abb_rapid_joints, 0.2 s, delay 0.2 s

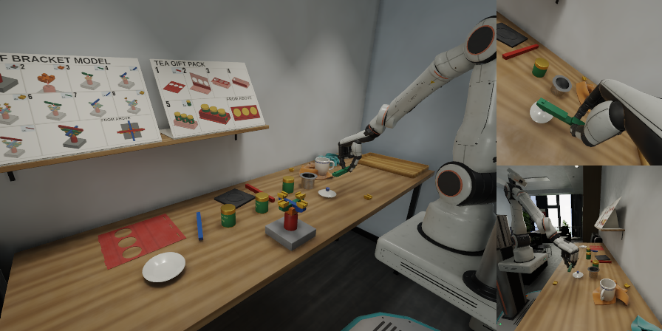R joints 28 0 130 41 28 -77, 533 -151 135, 2 0 -100, 100 4 1, 1, tips 21 49 176, 23 80 178, 9 63 90, -15 60 80, -31 60 72. Torso joints 478. Base. Camera -115 841 536, 79 -52 -34, -55 -83 -1
MoveAbsJ [27.8,-0.4,129.5,40.6,28.0,-76.7], vmax, fine, tool0;
g_MoveTo 1.5;
Set_thumb [21.4,49.1,176.2];
Set_index [23.1,80.5,178.2];
Set_middle [9.0,63.3,89.5];
Set_ring [-14.6,60.4,79.8];
Set_little [-31.1,59.6,72.2];
Set_torso [477.8];
Set_base [0.0,0.0,0.0];

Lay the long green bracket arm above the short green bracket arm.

MoveAbsJ [16.1,-12.1,135.5,24.2,27.2,-50.3], vmax, fine, tool0;
g_MoveTo 0.1;
Set_thumb [23.5,65.9,170.9];
Set_index [26.0,64.0,172.5];
Set_middle [8.9,63.2,89.3];
Set_ring [-14.8,60.8,79.7];
Set_little [-30.2,58.9,72.9];
Set_base [-0.1,-0.1,0.0];
